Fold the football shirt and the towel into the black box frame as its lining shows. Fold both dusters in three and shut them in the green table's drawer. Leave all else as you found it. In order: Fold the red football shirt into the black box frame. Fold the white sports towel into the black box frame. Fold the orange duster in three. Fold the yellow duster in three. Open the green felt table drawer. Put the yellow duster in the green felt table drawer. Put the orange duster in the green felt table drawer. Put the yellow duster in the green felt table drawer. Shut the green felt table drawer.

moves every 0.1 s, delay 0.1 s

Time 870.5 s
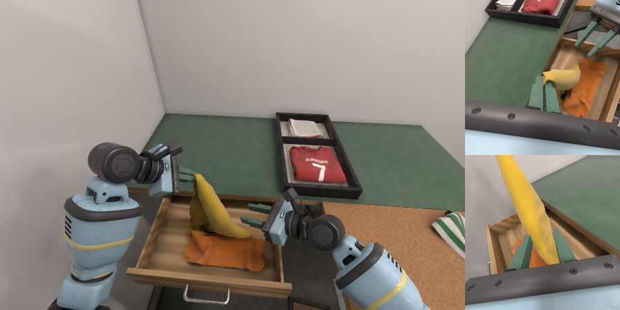C542 R511633337419537546550501587037e598618247 L478608346558568545519542411002e432621266 E505542

R501497502501497502500 L501500499493500489500e509502499
R501496502502497502500 L501500499493500489500
R501497502502497503500 L501500500493500488500
R500497502502497503500 L501500500493500488500
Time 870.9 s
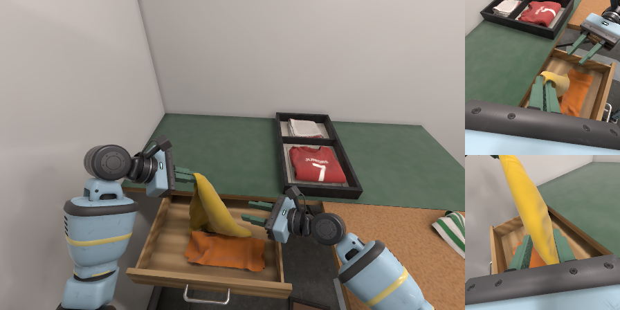C542 R511632338416533543545501589037e598617249 L478607346569561538525528407002e435621265 E505542

R500497502501497503500 L501500500493500489500
R500497502501498503500 L501500499493500489500
R501497502502498502500 L501500499493500489500
R501497501502497502500 L500500499493500488500
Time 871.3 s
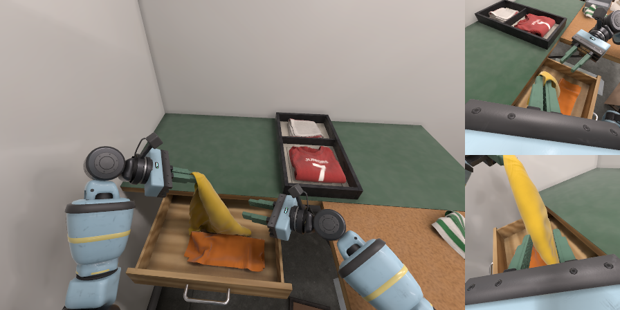C542 R511630339412528540541501591037e597617249 L478608346581551531529511405002e438622264 E505542

R501497501502497503500 L500500500493500489500
R500498501 L501500500496500493500
L500499500499500498500
L500500500
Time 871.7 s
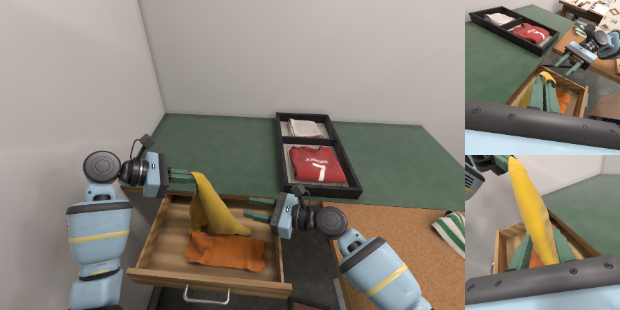C542 R512629339410524537538500592037e596617250 L479607345587542527530500405002e440622264 E505542

hold
hold
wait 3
R500501499500501499500 L500500500503499505500
R499503499499501499500 L501500500506498509500e500501497
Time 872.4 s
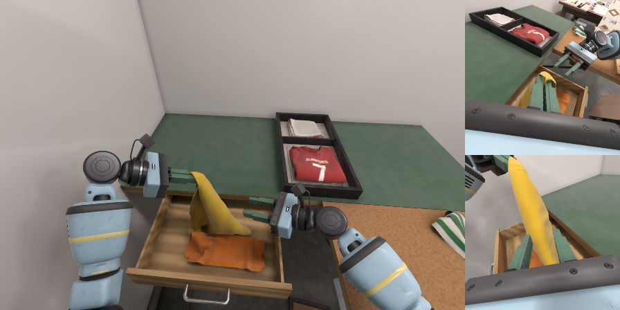C542 R512629339411524538539500592037e596617250 L478608346586543528530501405002e439622264 E505542

R499503499499502499500 L501500500508498511500
R499502499499502499500 L501500500508498511500
R499503498499502499500 L500501500508497511500
R499503499 L501500501508497511500
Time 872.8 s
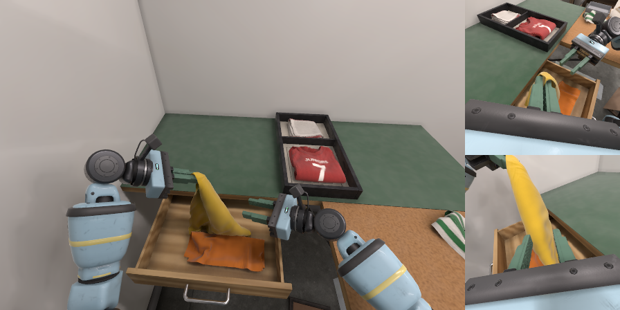C542 R511630339412526539541500591037e597617249 L479608346578552535532515406002e439622263 E505542

R499503499500502499500e504499499 L501500501508497511500
R499502499500502499500 L501500501508497511500
R500502499499502499500 L500500500508498511500
R499502498499502499500 L500500500508498511500e499501497
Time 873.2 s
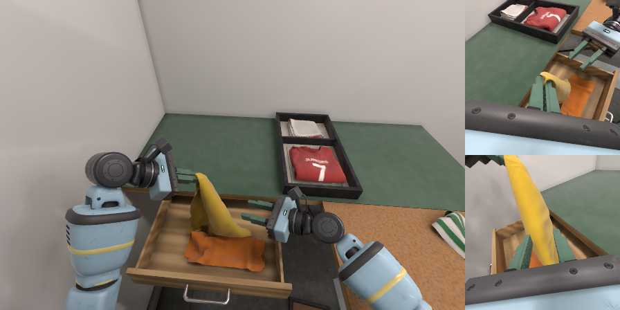C542 R511632338414528542544500590037e598617248 L479608346566560546532534411002e436623261 E505542

R499503498499502499500 L501501500508497511500
R499503499499502499500 L502500500508497511500
R499503499 L501500501508497511500
R499502499500502499500 L500500501507498511500
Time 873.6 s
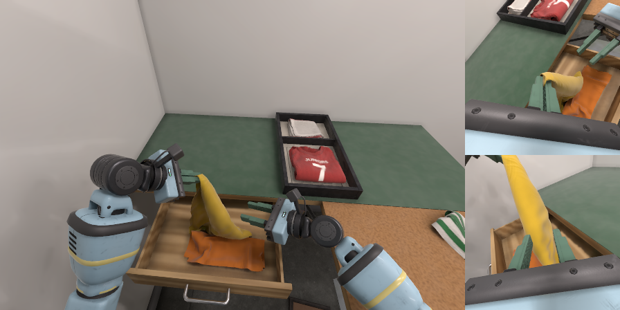C542 R510633338415530544546501589037e598617248 L480608346553564556528549417002e436624260 E505542

R499502499500502499500 L500500500507498511500
R499502499499502499500 L500500500508497511500
R499503498499502499500 L501501501508497511500
R499503498499502499500 L501500501508498512500
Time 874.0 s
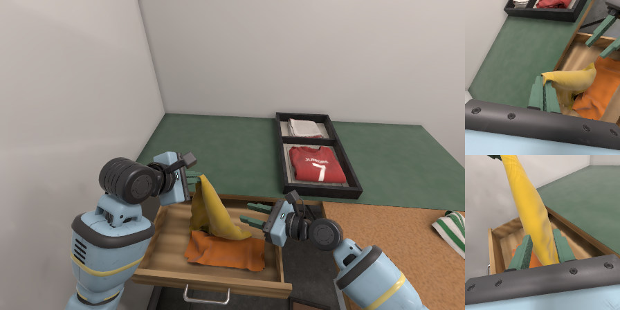C542 R510634337417531546549501587037e598618247 L480608346540565565521562425002e434624259 E505542

R499503499499502499500 L500500500508498511500
R499502499 L500500500508497511500
R499502499500502499500 L501500500508497511500e502501496
R499502499 L501500501508497511500
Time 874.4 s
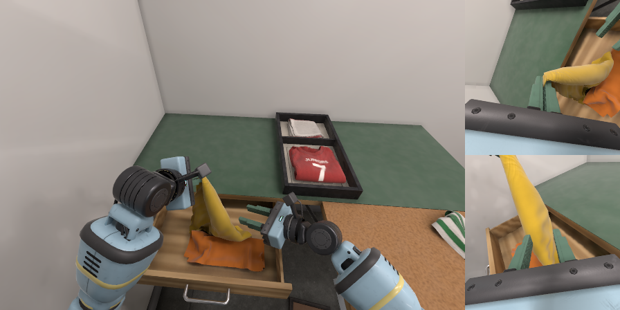C542 R510635337419533548551501586037e598618246 L480608346526563574512574433002e434624258 E505542

R499502499499502499500 L501500501508498511500
R500504499499502499500 L500500501508498511500
R499503499500502499500 L500500500508497511500
R499503498499502499500 L501500500507498511500
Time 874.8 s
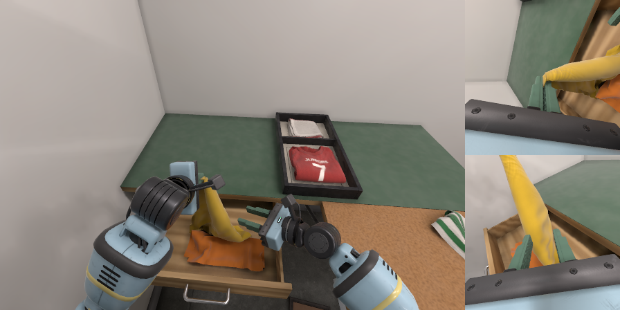C542 R509636336421534550554501584037e597619244 L480608347513557582501582443002e433625257 E505542

R500502499499502499500 L501500501504501512500
R500502499500502499500 L500500501501504513500
R499502499500502499500 L500500501499505513500
R499502498499502500500 L501501501499505513500
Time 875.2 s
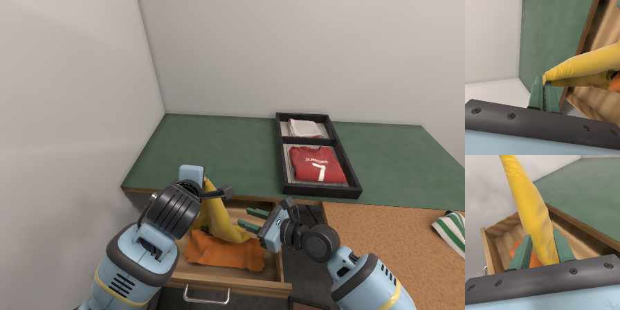C542 R509637336423536552556501583037e595620243 L481608347505554584484583447002e431623260 E505542

R499502499499502500500 L501500501499506513500
R499503499499502499500 L501500500499506514500
R499503499499502499500 L501499501499506514500
R499503498499502499500 L501500501499505513500
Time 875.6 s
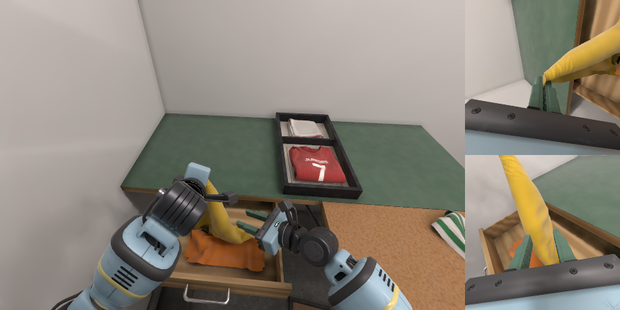C542 R508638335425537554559501581037e594622241 L481608347500556583463577448002e429621265 E505542

R499503498500502499500 L501500500499505513500
R499502499500502499500 L501500500500506513500
R499502499500502499500 L500500501499506513500
R499503499499502499500 L500500501499505513500
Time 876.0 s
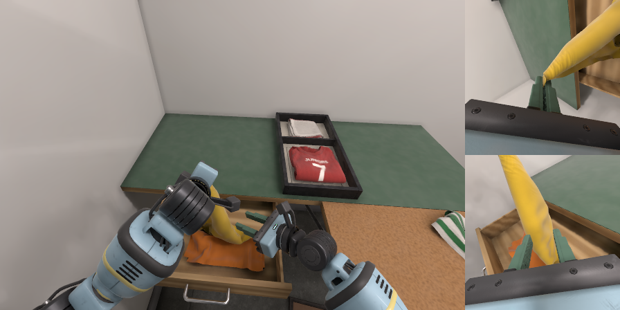C542 R508639335427538556561501579037e592623239 L481608347496556583444567451002e427618269 E505542

R500503499499502499500 L501500501499505513500
R500502499499502499500 L501500501499506513500
R499502499499502499500 L501500500499506513500
R499503499 L501500500500505513500
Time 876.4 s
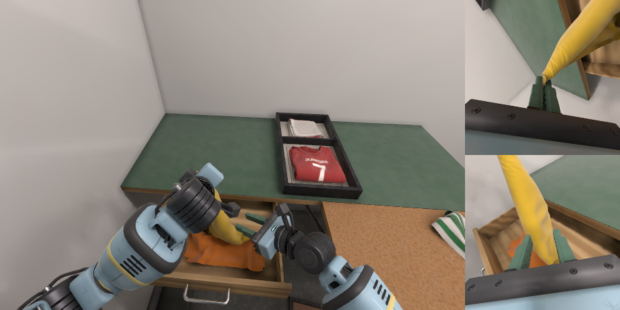C542 R508640334429540558564501577037e589624238 L482608348492556582428554456002e426615273 E505542

R499503498500502499500 L501500501500505513500
R499503498 L501500501499505514500
R499502499499502499500 L500500500499506514500
R500502499499502499500 L500500501499506513500
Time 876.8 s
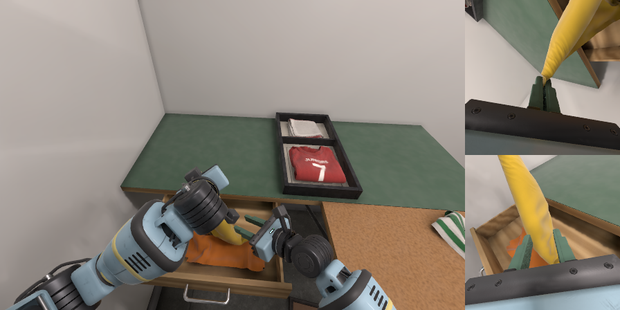C542 R507642334431541560565500576037e587625236 L482608348487555583415537462002e425612277 E505542

R499502499499502499500 L501500501499505513500
R499503499500502499500 L502500501499505513500
R499502498500502499500 L501500501499506513500
R499502498499502499500 L500500500499506513500
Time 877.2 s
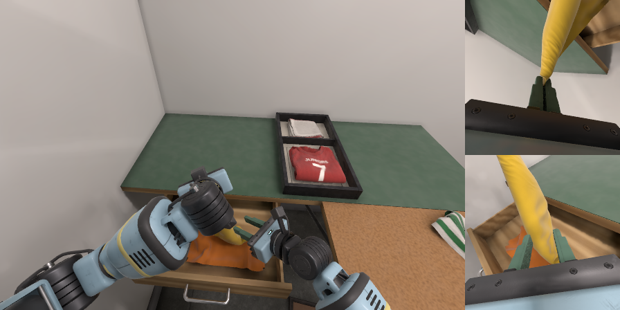C542 R507643333434543561568500573037e585626234 L483608348483553583407519469002e424609281 E505542

R499502499499502499500 L500500500499505513500
R499503499 L501500501500505512500
R500502499500501500500 L501500501500503508500
hold
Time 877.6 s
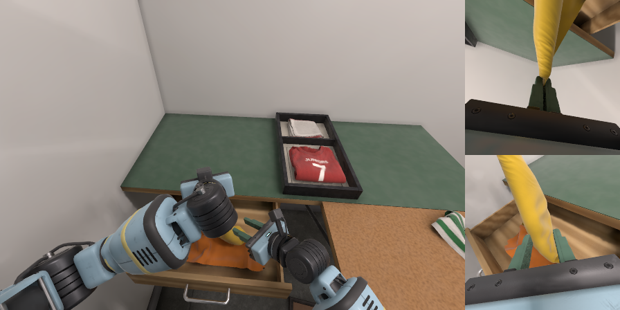C542 R507644333435544562569500572037e583627233 L483608349480550584403501476002e424607283 E505542

hold
hold
hold
hold
R497497500502501502500
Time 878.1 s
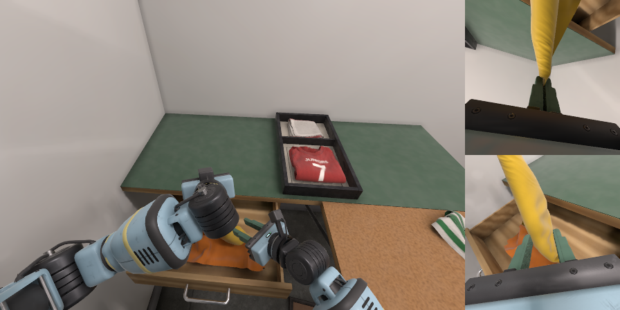C542 R507644332436544563570500572037e583627232 L483608349479550584403500476002e424607283 E505542

R495494500504502504503
R494493500505502505500
R493492500506502505500
R493492500506503505500
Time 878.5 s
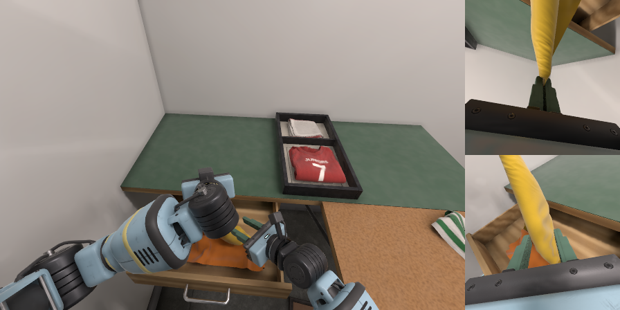C542 R505641332435536567572500570040e581628230 L483608349479550584403500476002e424607283 E505542

R494492501505503504500
R494492501505502505500
R494492501506502505504
R494492500506503505500
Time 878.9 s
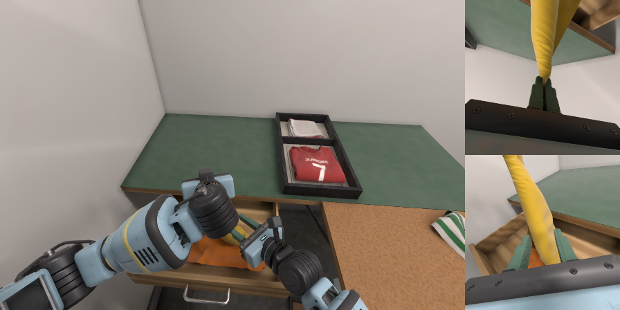C542 R502638333435526571574500567040e578629227 L483608349479550584403500476002e424607283 E505542

R493492500505503505500
R493492500505502505500
R494492500505502504500
hold
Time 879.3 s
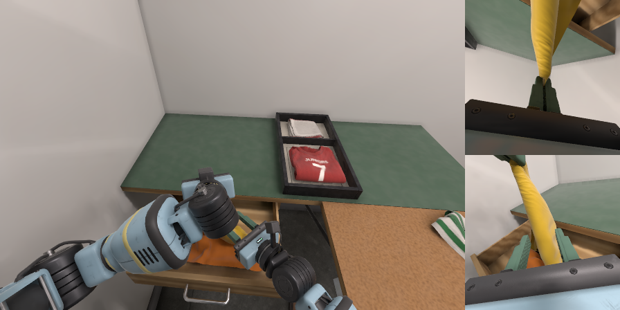C542 R499634333436515575576500564044e575629225 L483608349479550584403500476002e424607283 E505542

R499499500501501501500
hold
hold
R500502500498501498505 L499500499500497494500
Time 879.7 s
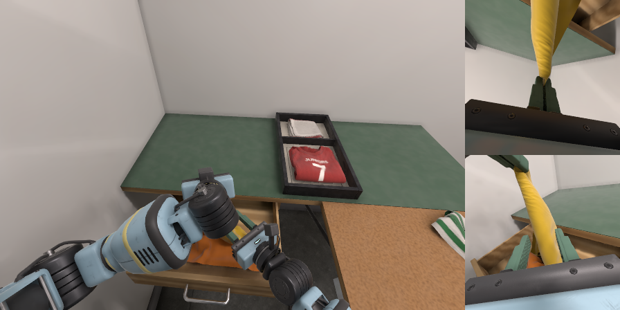C542 R498633333437513577577500563044e574630225 L483608349479550584403500476002e424607283 E505542

R500504500495502497508 L498500499500494488500
R500505500494503497500 L498500499500494486500
R500504500494503496503 L498500499500494486500
R500504499494503496500 L498499499500493487500
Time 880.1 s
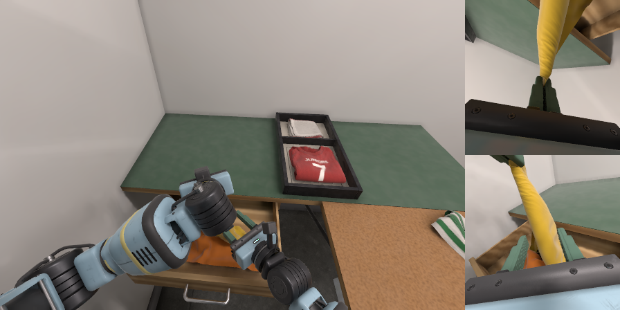C542 R498635333440521577579501561055e567630222 L482608348482553583406516469002e425610280 E505542

R500504500494503497503 L498500499500493486500
R500504500494503497500 L498500499500493486500e505509490
R500504500494503496500e487500498 L498500499500494487500
Re499500502 L499499500500496492500
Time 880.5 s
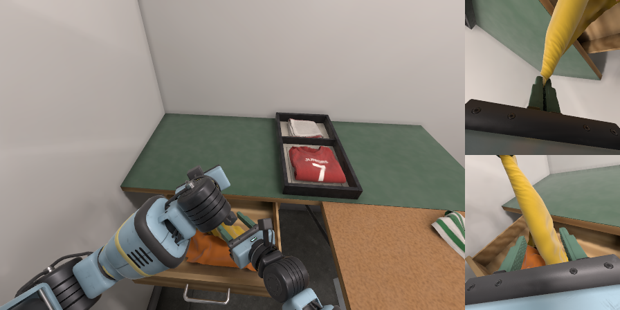C542 R498636333444529578582502558058e561630220 L481608348484557581414533461002e426612278 E505542

R500501500e509500505
R500500500500500500504e513500506
R500502500498501499500e506500504 L500501500500498496500
R500503500496502498503 L498500499500495490500
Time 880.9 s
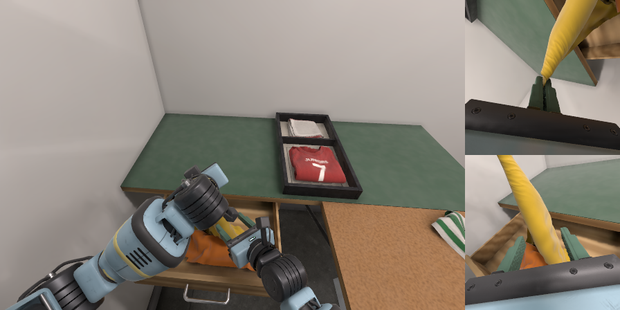C542 R498637333446533578583502556062e563630221 L481608348486558580418539458002e427613276 E505542

R500503499495503497500 L498499499500494486500
R500504499494503496500 L498500499500494486500
Re495500502 L499500499500495490500
Re508500506
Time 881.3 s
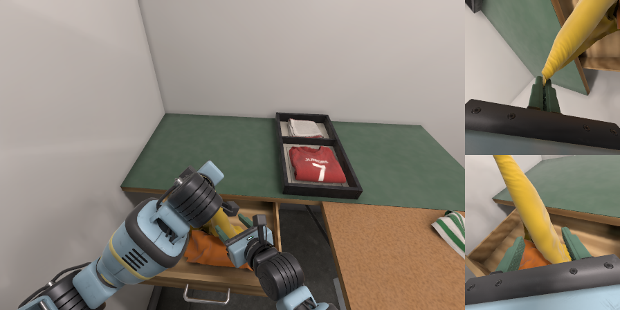C542 R498639332451541577585502553065e559630221 L480608348490560579430552451002e428615274 E505542

Re515500508 L500500500
R501501500499501499503e511500507 L499500500500499498500
R500503499496502498500 L498500500500496492500
R500503499495503497504 L498499499500494487500
